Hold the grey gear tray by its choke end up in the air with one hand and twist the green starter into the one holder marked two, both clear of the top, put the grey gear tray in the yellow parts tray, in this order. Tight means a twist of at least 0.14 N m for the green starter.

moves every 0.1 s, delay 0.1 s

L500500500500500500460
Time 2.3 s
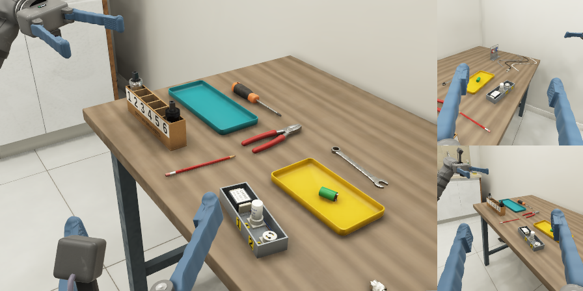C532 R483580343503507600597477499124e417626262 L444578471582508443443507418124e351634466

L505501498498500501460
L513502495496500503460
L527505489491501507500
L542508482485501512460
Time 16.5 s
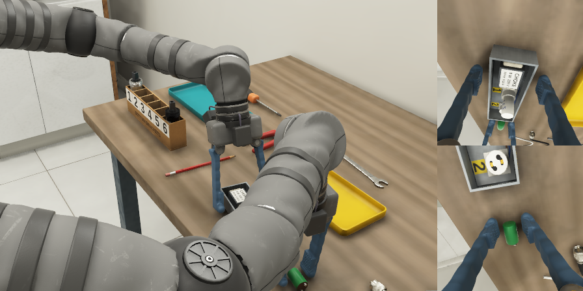C532 R533654393500600500593500537036e496581319 L514652437512594468593500537087e430583493

hold
hold
R500500500500500500464 L500500500500500500460
L500500500500500500460
L500500500500500500460
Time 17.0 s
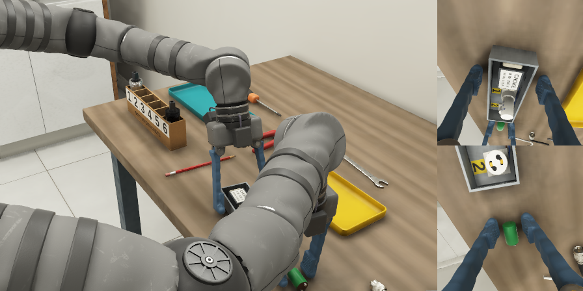C532 R533654393500600500593500537036e496581318 L514652437512594468593500537087e430583492

hold
L500500500500500500460
L500500500500500500460
L500500500500500500490
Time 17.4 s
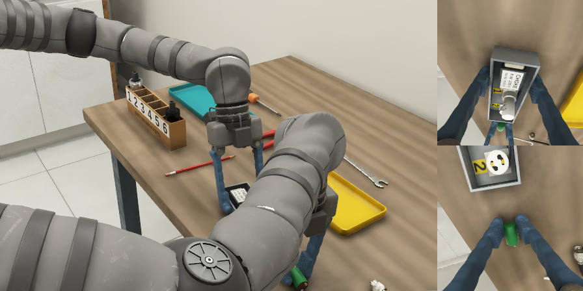C532 R533654393500600500593500537019e496581319 L514652437512594468593500537059e430583492

L500500500500500500490
L500500500500500500490
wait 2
L500499500
R500496500 L500497500
R500491500 L500494500
R500482500 L500486500
R500471500 L500477500
R497459504502499502500 L500469500500501499500
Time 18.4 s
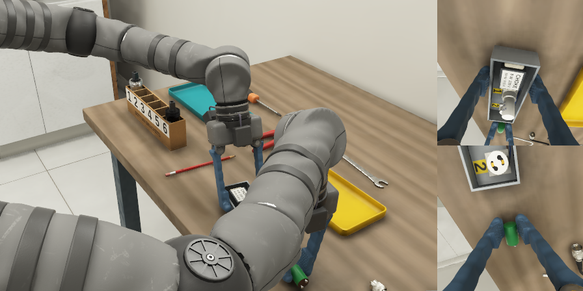C532 R533652393500600500593500537019e496580318 L514651437512594468593500537059e430582493

R493449509505498504500 L500462499500502500500
R487444517509496508500 L500458498499506500500
R482440525513495511500e504483499 L499457496499512500500
R479438531516494513500 L499459495499518500500
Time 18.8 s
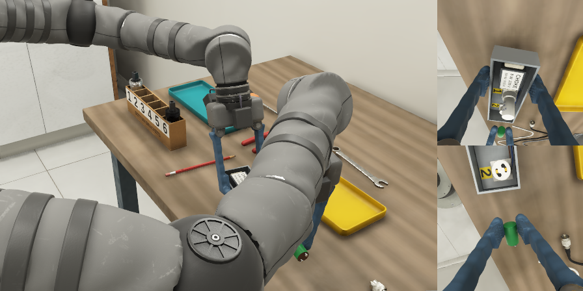C532 R531637395497600505592501538019e498572316 L514640437512594468594500535059e431577494

R476436533518494514500 L499461494500523500500
R476435532519494515500 L499465495500525500500
R476434530519494515500 L498467496500527500500
R476437529520494515500 L498471497500527500500
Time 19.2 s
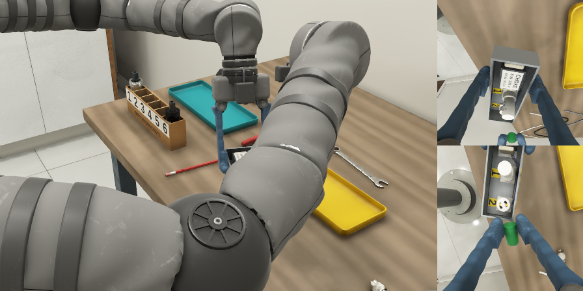C532 R524616406481596522589507545019e499568317 L513628436504594466599500512059e435568493

R475442529521493516500e500501508 L498474498500527500500
R473451528523492517500e498512508 L498477500500527500500
R472462527525491519500e495523509 L499480502500527500500
R473473524526491521500 L499483503500527500500
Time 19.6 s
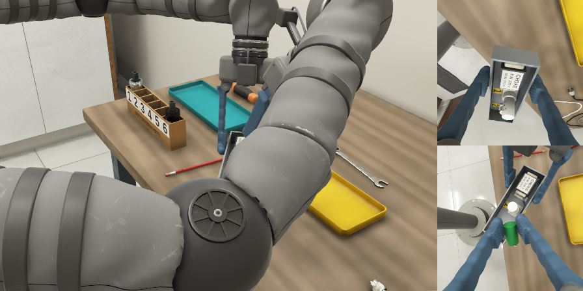C532 R516597415463583541584510554019e499567320 L512619435493594467598500481059e440560489

R475482520527491522500 L500485505500527500500
R478488514528491522500 L501488506500528500500
R480492509528491521500 L501490508499528500500
R484494503528491521500 L502492509500527500500
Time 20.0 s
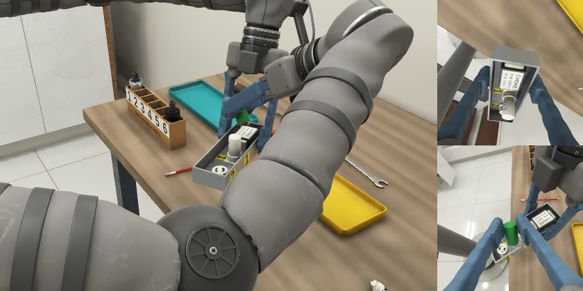C532 R507589422441557557574511566019e497577322 L512614436483594470588500452059e445553484

R488495496528491522500 L503493511500527500500
R489498494527492521500 L504495511500525500500
R487501495524493519500 L504496510500523500500
R481506502519494514500 L503498508500518500500
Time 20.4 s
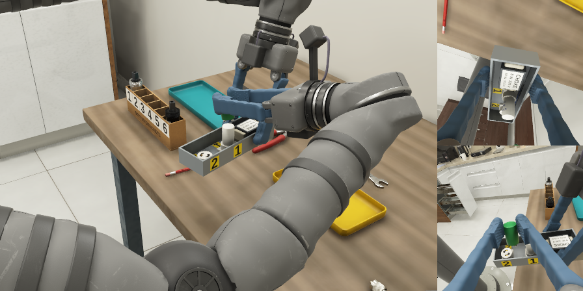C532 R503587422425522563565506576019e493588324 L513613439475594476569500427059e449548477

R474511510512496510500 L502498506500512500500
R473517514507497505500
R478521513
R486523509
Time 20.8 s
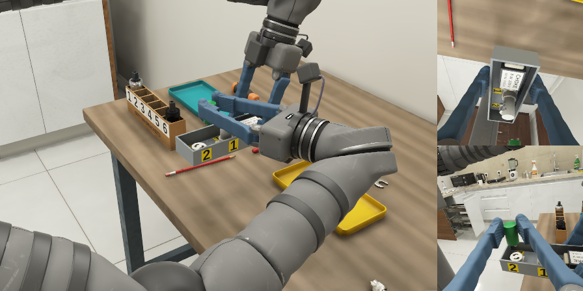C532 R496590424420501561561500580019e488597327 L514612442471594481556500417059e451546473

R493524505
R498522502
R499517501
R500511500
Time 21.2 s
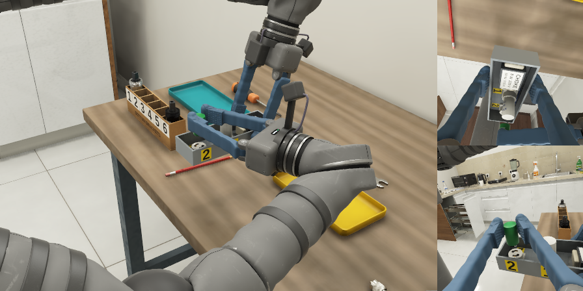C532 R492597426420500560560500580019e485601328 L514612442471594481555500417059e451546473

hold
hold
hold
hold
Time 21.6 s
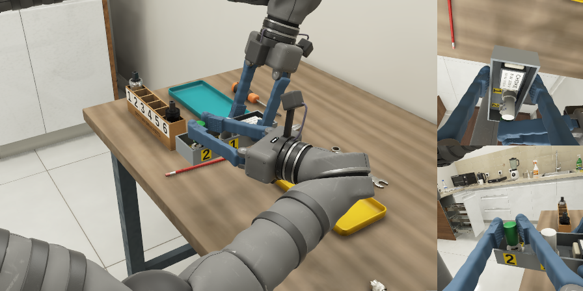C532 R492600426420500560560500580019e485601328 L514612442471594481555500417059e451546473

R500502500
R500503500
R499504501
R499504501
hold
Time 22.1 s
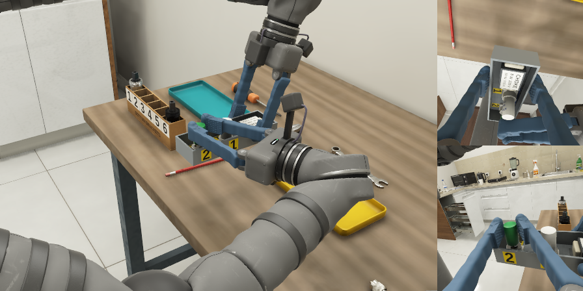C532 R492601427420500560560500580019e485601328 L514612442471594481555500417059e451546473

R500501500500501500500
hold
hold
R500500500
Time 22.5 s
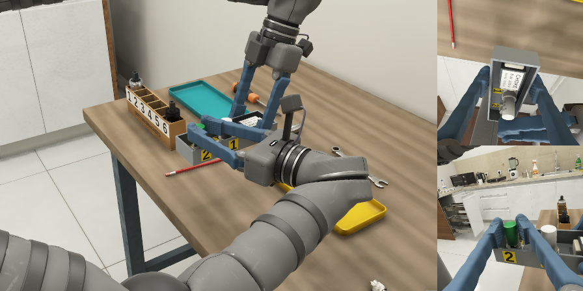C532 R492602427420500561561500580019e485602328 L514612442471594481555500417059e451546473

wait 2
R499500500500497500500
R499500500500494500500
R499500500500490500500
R499500500500488500500
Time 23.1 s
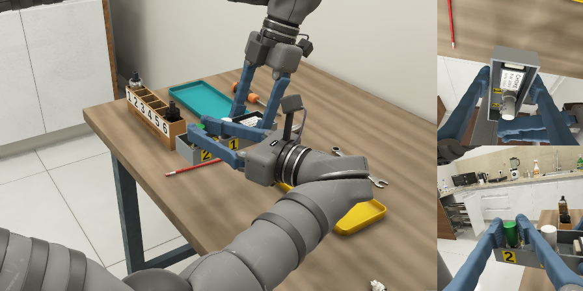C532 R492602427419500559559500581019e485601330 L514612442471594481555500417059e451546473

R500500499500488500500
R500499499499490500500
R500499499499493500500
R500499500
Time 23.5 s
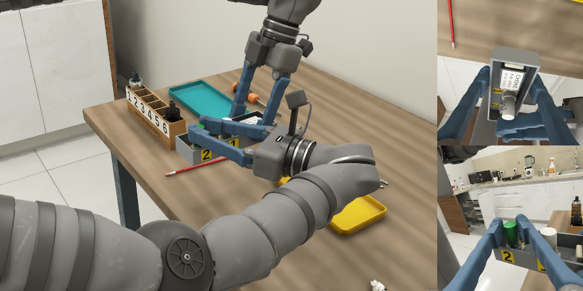C532 R492602427412499548548500588019e488592339 L514612442471594481555500417059e451546473

hold
hold
hold
hold
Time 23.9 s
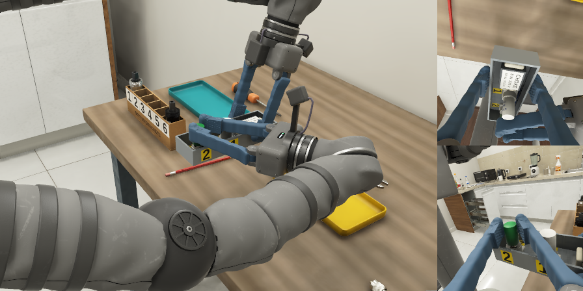C532 R492602427411500545545500589019e488589342 L514612442471594481555500417059e451546473

R500501500501499500500
R500501499501498500500
R500501500
R500501500
R500503500500499499500
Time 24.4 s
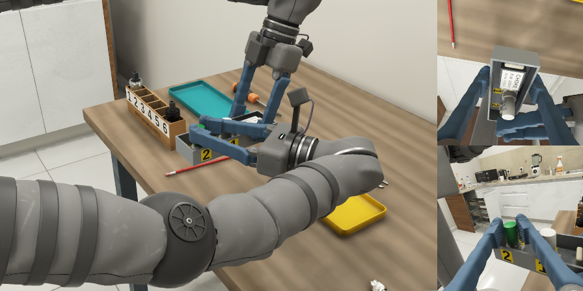C532 R492602426410499544544500590019e488588344 L514612442471594481555500417059e451546473

hold
R500503500
R500503500
hold
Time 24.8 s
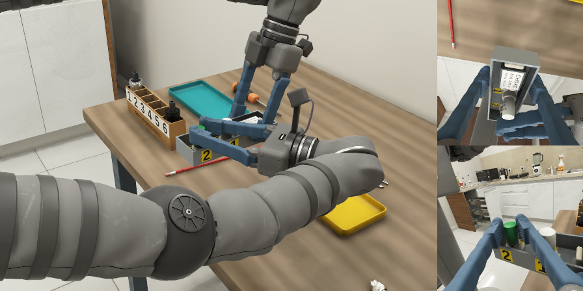C532 R492603426410500543543499590019e488587345 L514612442472594481556500417059e451546473

hold
hold
R500499500
R499498500
R498499499500496499500
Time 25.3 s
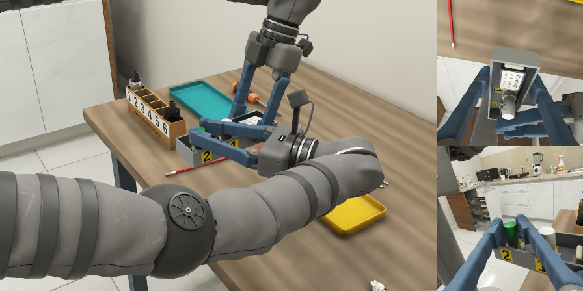C532 R492603426410500543543500590019e488587345 L514612442472594481555500417059e451546473

R499498499501494498500
hold
hold
hold
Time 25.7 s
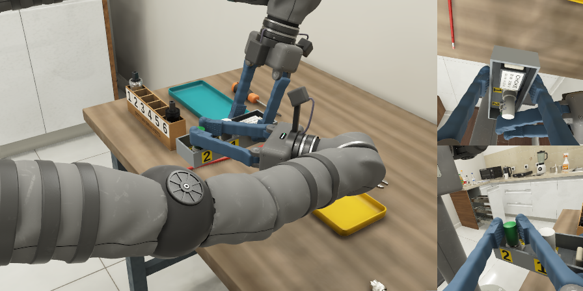C532 R492603426408501540539499592019e488583350 L514612442472594481556500417059e451546473

hold
hold
hold
R500500500501499499500
R500501500
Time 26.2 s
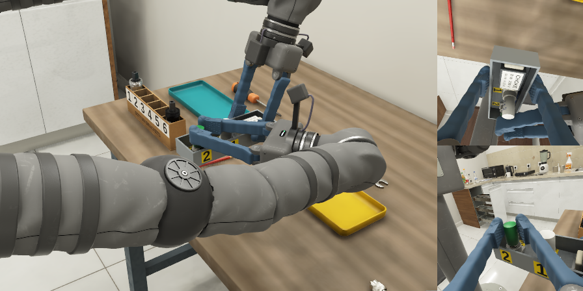C532 R491603426408501538538498592019e488582352 L514612442471594481555500417059e451546473

R499502500
R499503500
hold
R500503500
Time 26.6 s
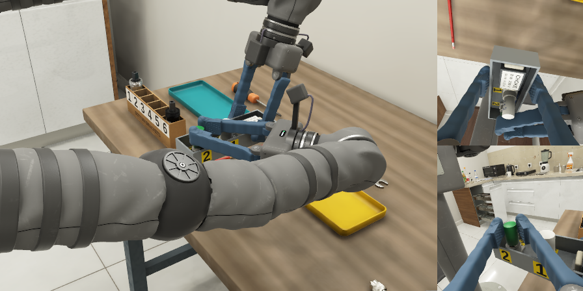C532 R491603426407502537537497593019e487581353 L514612442471594481555500417059e451546473

R500503500
hold
hold
hold
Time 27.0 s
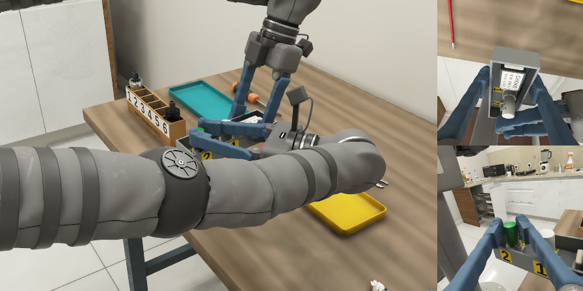C532 R491604426407502538537497593019e487581354 L514612442472594481555500417059e451546473

hold
R500499500
R500497499
R499496499e506501486 L500499499
R498495499500502500500 L499499498500501500500
